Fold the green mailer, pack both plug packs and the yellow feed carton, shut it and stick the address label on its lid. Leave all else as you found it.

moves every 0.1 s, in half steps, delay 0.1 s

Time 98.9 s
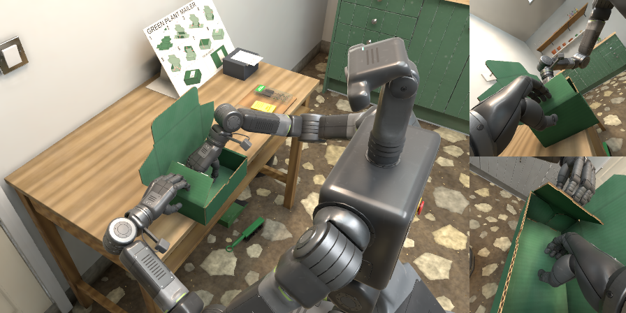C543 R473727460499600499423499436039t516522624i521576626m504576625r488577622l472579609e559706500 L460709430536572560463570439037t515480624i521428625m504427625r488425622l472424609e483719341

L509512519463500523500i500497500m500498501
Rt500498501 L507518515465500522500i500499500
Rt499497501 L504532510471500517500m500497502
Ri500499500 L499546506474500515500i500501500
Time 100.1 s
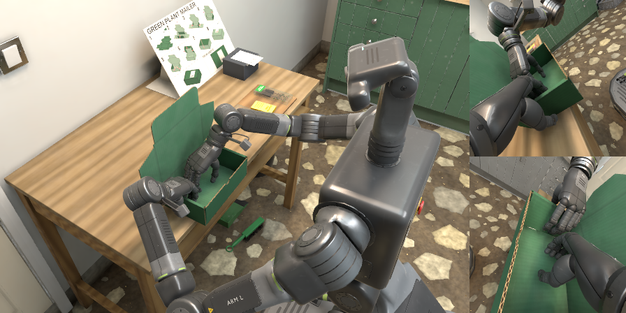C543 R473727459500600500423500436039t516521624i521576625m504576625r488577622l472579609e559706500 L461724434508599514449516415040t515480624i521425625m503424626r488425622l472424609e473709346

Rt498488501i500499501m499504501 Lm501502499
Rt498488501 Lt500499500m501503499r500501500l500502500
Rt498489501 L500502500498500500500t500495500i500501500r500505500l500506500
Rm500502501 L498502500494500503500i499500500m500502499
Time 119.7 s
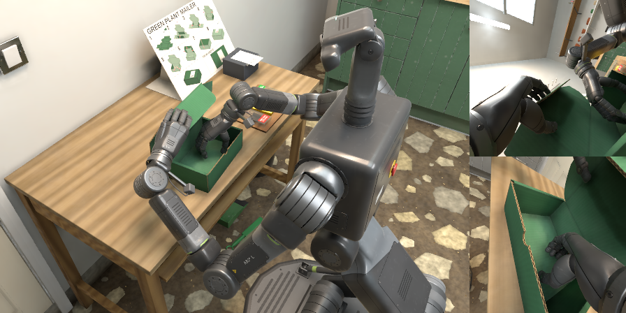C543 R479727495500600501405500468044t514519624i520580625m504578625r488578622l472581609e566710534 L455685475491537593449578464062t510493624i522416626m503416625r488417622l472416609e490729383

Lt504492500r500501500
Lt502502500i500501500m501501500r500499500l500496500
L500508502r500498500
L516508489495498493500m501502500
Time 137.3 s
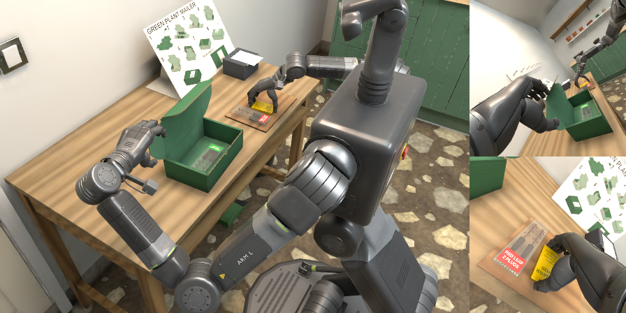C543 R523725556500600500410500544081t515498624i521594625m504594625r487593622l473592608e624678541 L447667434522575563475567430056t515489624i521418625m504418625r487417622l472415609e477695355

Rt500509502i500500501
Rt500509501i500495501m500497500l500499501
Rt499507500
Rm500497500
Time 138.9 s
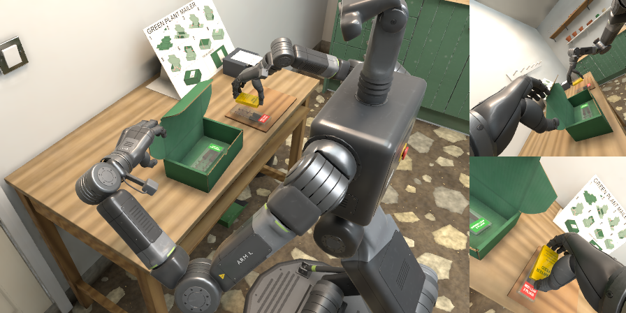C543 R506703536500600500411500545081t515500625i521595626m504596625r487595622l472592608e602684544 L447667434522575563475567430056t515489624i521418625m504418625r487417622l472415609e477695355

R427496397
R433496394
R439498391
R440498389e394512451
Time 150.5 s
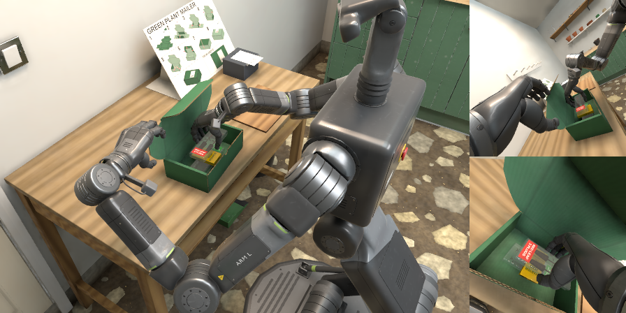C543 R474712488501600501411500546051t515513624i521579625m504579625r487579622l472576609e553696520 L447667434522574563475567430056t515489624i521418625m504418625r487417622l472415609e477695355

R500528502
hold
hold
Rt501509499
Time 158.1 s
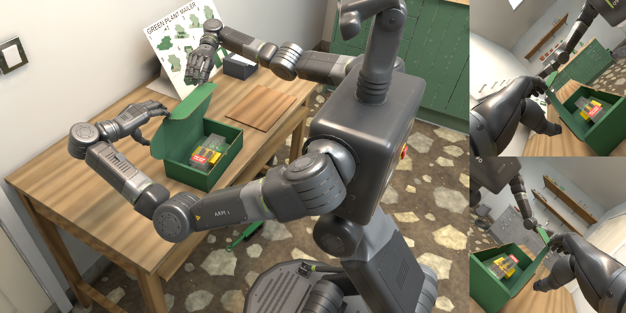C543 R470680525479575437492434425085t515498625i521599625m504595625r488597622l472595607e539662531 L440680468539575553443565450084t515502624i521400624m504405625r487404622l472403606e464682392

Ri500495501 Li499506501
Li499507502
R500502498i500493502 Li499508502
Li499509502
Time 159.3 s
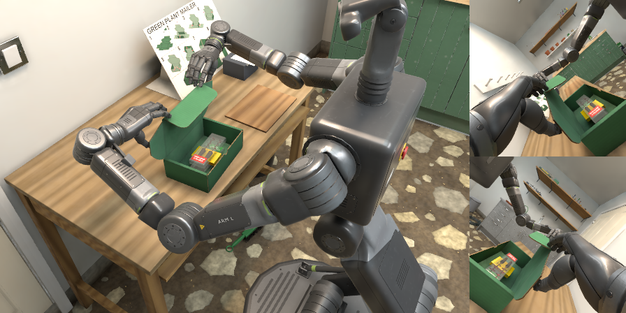C543 R471680524473575439481434427083t515498625i521597625m504595625r488597622l472595607e546672533 L442680468534575557451566442083t515502624i521404625m504404625r487404622l472403606e467687388

R514508485484534491500i500492501e568568505 L518508497501466482500
R512508486480532489500 L518510499500470478500t502500500
R509510484478528490500 L518510499502472475500
R509510482474526490500t504501500 L518512501505474473500t504499501i499506501
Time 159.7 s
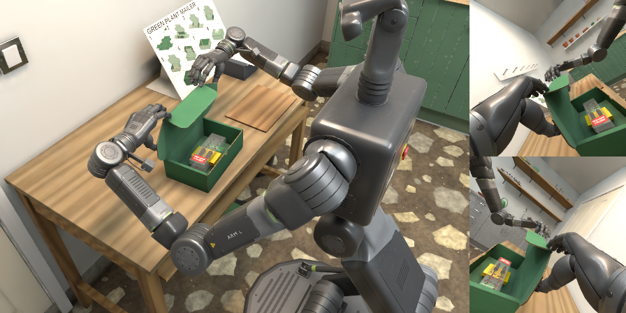C543 R473680522464570438463428441083t512497624i522594626m504595625r488597622l472595607e559685534 L445681467530570565473571435082t512503624i521407626m504404625r487404622l472403606e474697380

R507510483470524491500t504502500 L517512503509476472500t505499501i499504500
R507512483468522493500t505502500i499496500 L517514507513478469500
R503512483465516498500t505502500i499497500 L515514507515484471500i499503500
R501514484464510500500i499498500 L514514508519490470500t504499500i499502500
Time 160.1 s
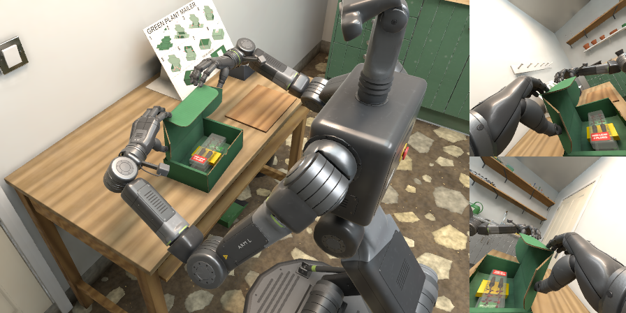C543 R474681520457559431452421462081t514498624i521592626m504595625r488597622l472596607e567695531 L447681467532558575497579439082t514503624i521408626m504404625r487404622l472403606e482705376

R498514486462504503500i499499500 L510514510523496470500i499501500
R496512487462500505500i499500501 L508514511525498469500
R496512487463498506500t502500501 L508512511525502471500i499501500
R496510489466498506500i499499500 L508512509522502476500
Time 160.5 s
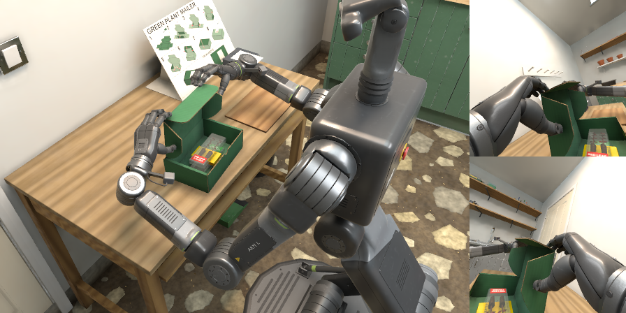C543 R474682517454539420453413485081t517499624i521595626m504595625r488597622l472596607e569702524 L449683469539539584515587453081t517501624i521406625m504404625r487404622l472403606e491712379

R499506492478498504500 L505506505514502485500t500501500i499501500
Rt500499500 Li499502501
Rt499498500 L502500502502500498500i499502501
Lt499501500i500502501
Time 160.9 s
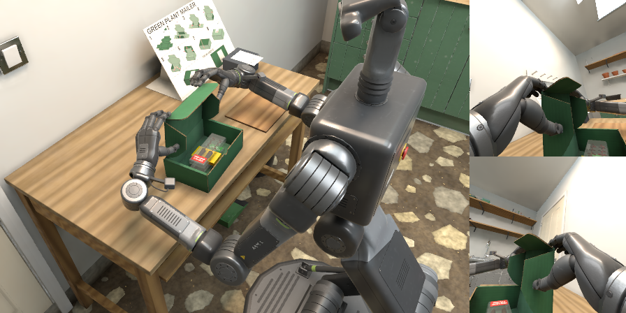C543 R474683516454527415455411495081t517499625i521595625m504595625r488597622l472596607e567705519 L450683470543528586521589460082t517502624i520404626m504404625r487404622l472403606e495714383

hold
Rt499499500 L504500501t498501500
R513502492508500509500t499499499 L515504495504500511500
R529506483516500524500i500499500 L532508484511500529500i500502500
R543512476522500533500t499499499 L545512478515500538500t498500500i500502500
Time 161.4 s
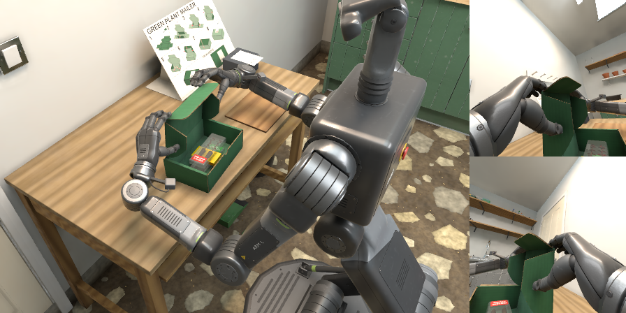C543 R474683516454528416457410494083t516498625i520595625m504595625r488597622l472596607e568705519 L451684469542528586520590461083t516502624i521404626m504404625r487404622l472403606e496714383

R549514475522500533500t499500500 L549514475514502536500
R549518475524500530500t499500500 L549518475512502534500
R547520478523500528500 L544522474510502535500
R543526480525496526500t501501501e528510497 L540526475508504537500e518508477
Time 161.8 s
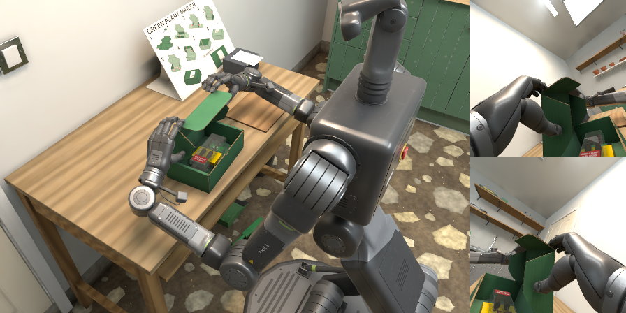C543 R483686512448530420476405480084t514496624i520595625m504595625r488597622l472596607e573709516 L459687465535530589497595469084t514503624i520404626m504404625r487404622l472403606e502717381

R540530485524492524500i501499501 L536528473506506535500i501502500
R529524491519492517500t502502501 L525524479502506526500t502499500
R514510498510496508500
L501502496501502504500
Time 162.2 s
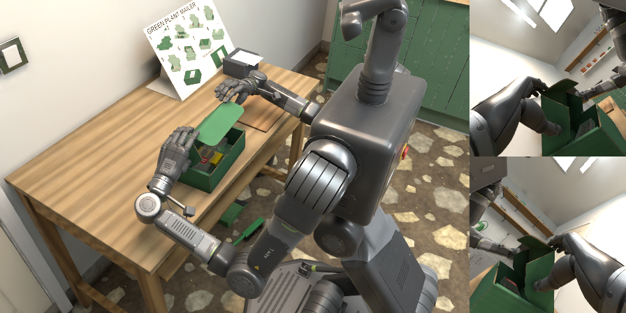C543 R490692509445533423493407464084t515497625i521597626m504595625r488597622l472596607e578711515 L465692461530534589475593473083t514502624i521404625m504404625r487404622l472403606e505719377

hold
hold
R508506490505500503500 L514510498497502509500
R515514483511500504500 L526520496498504514500i500503500
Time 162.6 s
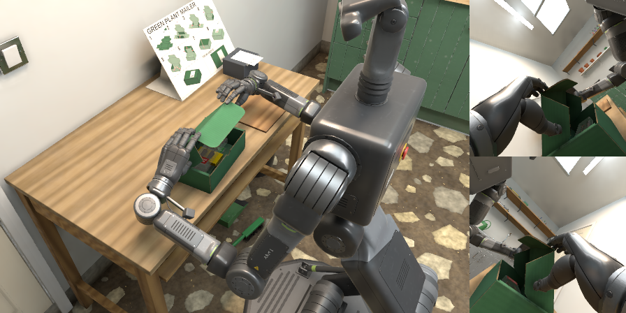C543 R491692509445534424494407463083t515498625i521597626m504595625r488597622l472596607e578711515 L465693460531534589473593474083t515502624i521403625m504404625r487404622l472403606e505718377

R517518481519502503500 L523528490508506511500
R511514482524504498500 L512530488519506503500i500504501e512504498
R501510484527506493500i499498500 L500530488526506496500e504502497
R495506485529506489500 L496528487525506494500m500501500e500500502
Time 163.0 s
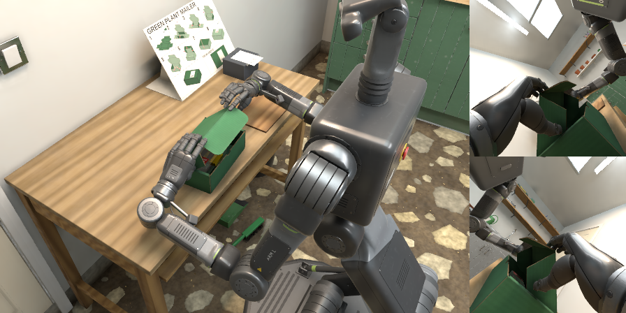C543 R493695506444541429495412453082t515498625i521596626m504595625r488597622l472596607e582712515 L469697459531531590467592479084t515502624i521403625m504403625r487404622l472403606e507719376

R494504491521504492500i499498500 L496522490517504495500e499502508
R495502497i499497500 Lt502508499
Lt504511499i499504501
Lt504514499i499505501
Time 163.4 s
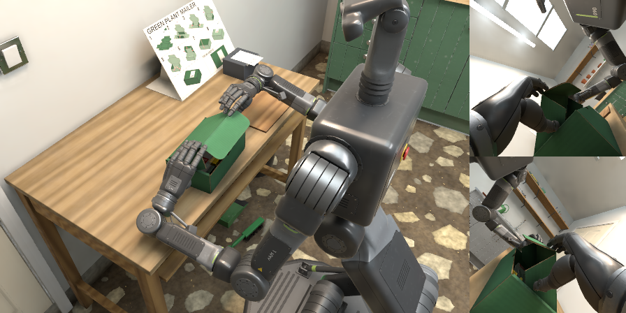C543 R493697504444553437490419442083t515498625i521597625m504595625r488597622l472596607e584711517 L469700457534519592468595492075t512493625i522403625m504403625r487404622l472403606e507719376

Lt505516498m501501500
R499492504498502498500i499496500 Lt505517498
R506474511495502497500 Lt506519497m500501500
R517452517486502492500 Lt507520497i499504500
R529434517471504485500i500500501 Lt507522496
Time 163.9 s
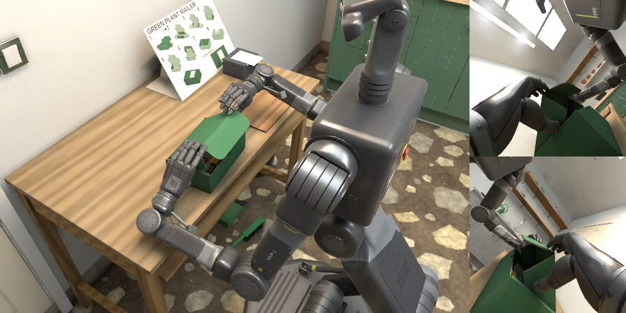C543 R494695505444553436489419443082t515498625i520594625m504595625r488597622l472596607e584711518 L469700457534519592468594492075t513494625i521404626m504404625r487404622l472403606e507719376

R538428506464506482500i501502501 L499510504496500499500t507523496
R539430491467506483500i501502500 L499510508487498498500t507524495i499504500
R535436466476504488500 L500512510481498497500t508525494
R528444438 L498512513477496496500t508526494
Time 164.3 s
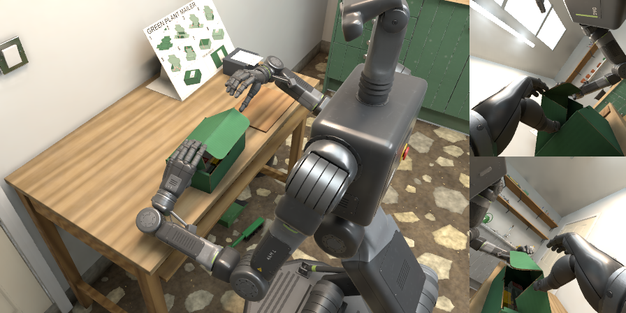C543 R501681506447545428478411460082t515498625i521595626m504595625r488597622l472596607e590711518 L469699457534521592468594490076t513495626i521405625m504404625r487404622l472403606e507719376

R510464417e521514478 L498514513477496496500t509527493
R482488410e501516473 L498516513477496496500t509528493i499504501
R462506409498500500500 L498518513477496496500
R452512409 L498518514475496498500t510528492i498506502
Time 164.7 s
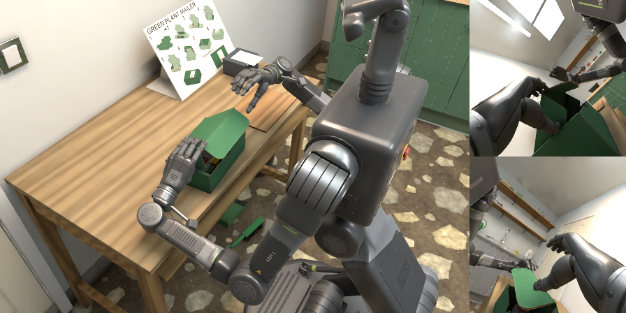C543 R504674492447543427475410465082t515498625i521596625m504595625r488597622l472596607e594713514 L469699458532532589469592478077t513496625i521402625m504404625r487404622l472403606e506719373

R462522421 L498520514475494498500t511527492
R482536440500502500500 L498520514475494496500t512526493i498510502
R496538464500504500500 L500520512479496496500t511524494i499511502
R501522484 Lt512523494
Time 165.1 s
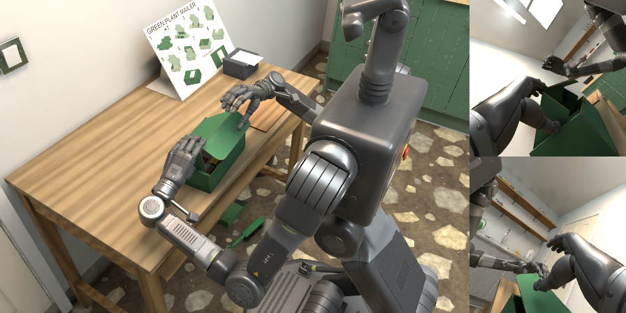C543 R497678476447542426475409466082t515498625i521596625m504595625r488597622l472596607e591717506 L468699460530543585470589466076t515495625i519403626m504404625r487404622l472403606e504718371

Lt512521495
Lt513521495i501505500
Lt512521495i501504500
Lt509521495i501503500
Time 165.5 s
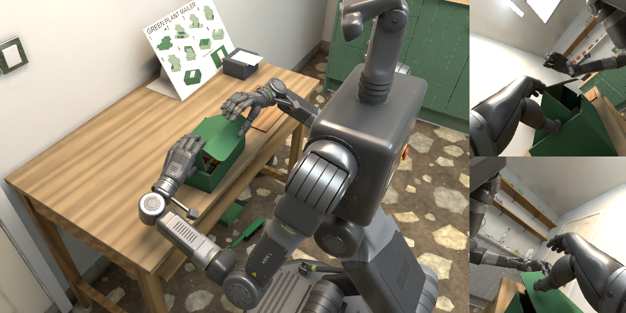C543 R497681473446542427475409466082t515498625i521596625m504595625r488597622l472596607e592718504 L468700461529546584470588462072t518493625i520407626m504404625r487404622l472403606e503717370

Lt506521495i501502500
R498500502 Li501502500
Lt502521496i501502500
R498500502 Li502501500
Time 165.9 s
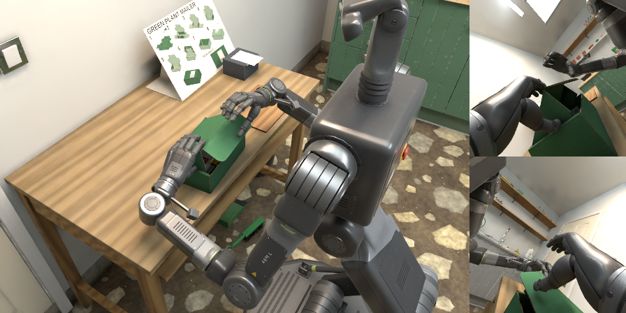C543 R497681474446542427475409466082t515498625i521596625m504595625r488597622l472596607e592718504 L468700461529546584471588462072t517492624i520406625m504404625r487404622l472403606e503717370

Lt499521496
Lt496521496
Lt501522496i501500501
R498504502 Lt500522496
R492520503 Lt502522496
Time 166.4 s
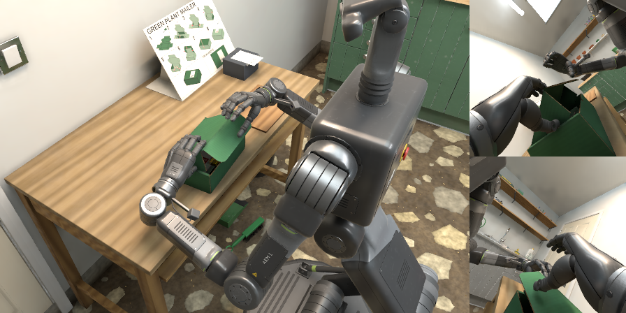C543 R497681474446542427475409466082t515498625i521596625m504595625r488597622l472596607e592718504 L468700461529547583471588461072t515492624i521405626m504404625r487404622l472403606e504718370

R485536507 Lt500522496i501500500
R477538510 Lt502522496
R474532515t500499499 Lt500522496
R471524517 Lt502522496
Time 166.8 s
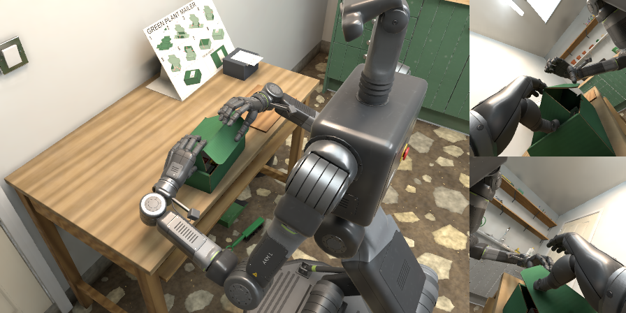C543 R495687475446542427475409466081t516499625i521596625m504595625r488597622l472596607e592719503 L469700461529547583471588461072t515492624i521405626m504404625r487404622l472403606e504718370

R469518518t498498499
R468510516
R470506515t496498500 Lt498521496
R480502512t495498500 Lt502522496i500500499
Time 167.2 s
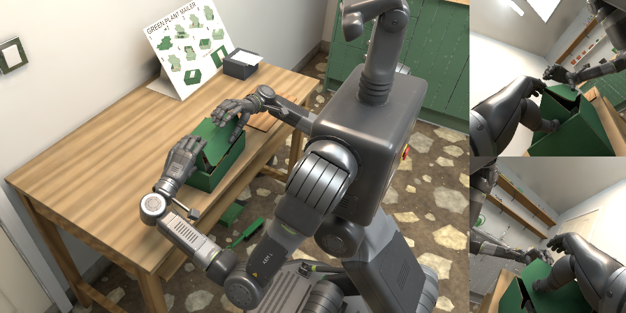C543 R489690478446542427475409466083t518497624i521596625m504595625r488597622l472596607e587718503 L468700461529547583471588461072t515492623i521404626m504404625r487404622l472403606e504718370

Rt494499500
Lt502522497
Rt493500499 Lt501521496
Rt493500499 Lt503522497i501500501
R496502503t493500499 L503512504495500505500t498521496
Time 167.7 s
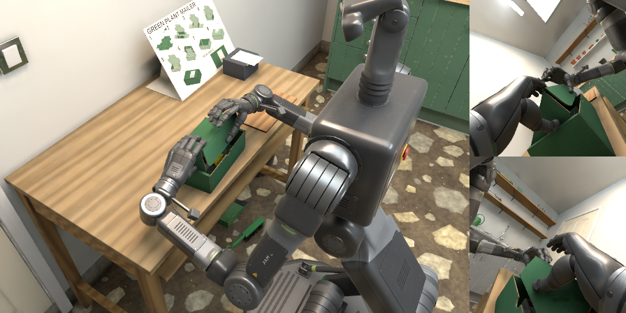C543 R487691479446542427475409466083t518497625i521596625m504595625r488597622l472596607e585718503 L469700461529547583471587461073t514492624i521404625m504404625r487404622l472403606e504718370

R498508502t493500499 L505512507486498515500t502522497
R500514500t493500499 L508514511481496521500t498521496
R502516500t493500500 L510516510480496524500i500503500
R502516500 L510518510482496523500t502521496
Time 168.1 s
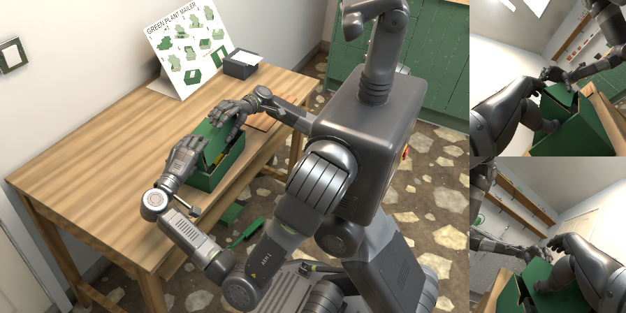C543 R488692479446542427475409466083t515498624i521596625m504595625r488597622l472596607e586718503 L469701461524554581465582455074t515492624i521402625m504404625r487404622l472403606e502717368

R502516500 L508518511484494523500t502521497i501503501
R504516499 L506518511484494523500t502521497i501503501
R504516499 L506520511481494521500t502521497
R502512500t497500499 L504520510484494515500t504522496
